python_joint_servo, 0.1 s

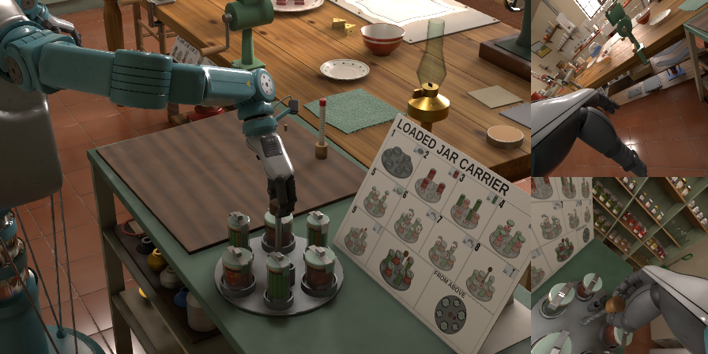R joints 12 102 -26 106 67 -90 132, 317 -617 166, 0 0 -100, -41 -91 0, 26, tips 13 27 124, 24 67 125, 6 68 125. L joints 15 15 11 132 11 -104 10, 435 333 137, 0 0 -100, -97 -23 0, 96, tips 15 12 123, 21 -106 124, 4 -106 125. Torso joints 299. Base. Camera -605 -1577 1036, 58 63 -52, 73 -68 -1
right.servo_j([0.202, 1.785, -0.453, 1.852, 1.170, -1.563, 2.303])
right.gripper.move(0.026)
right.move_thumb(0.013, 0.027, 0.124)
right.move_index(0.024, 0.067, 0.125)
right.move_middle(0.006, 0.068, 0.125)
left.servo_j([0.260, 0.260, 0.199, 2.306, 0.190, -1.822, 0.183])
left.gripper.move(0.096)
left.move_thumb(0.015, 0.012, 0.123)
left.move_index(0.021, -0.106, 0.124)
left.move_middle(0.004, -0.106, 0.125)
torso.move(0.299)
base.move(0.000, 0.000, 0.000)

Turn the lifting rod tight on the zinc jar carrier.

right.servo_j([0.171, 1.585, -0.238, 1.740, 1.114, -1.854, 2.384])
right.gripper.move(0.013)
right.move_thumb(0.014, 0.026, 0.124)
right.move_index(0.024, 0.067, 0.124)
right.move_middle(0.006, 0.068, 0.124)
left.servo_j([0.259, 0.260, 0.201, 2.305, 0.192, -1.821, 0.182])
